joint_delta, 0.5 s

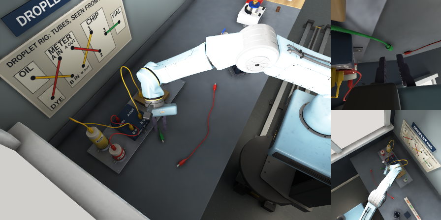R joints -29 59 -5 64 21 88 33, 579 391 895, -39 52 -76, -80 -60 0, 22. Torso joints 495. Camera 351 620 1545, 32 -41 -85, -84 -54 -6

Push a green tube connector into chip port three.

R490523506500512475495503
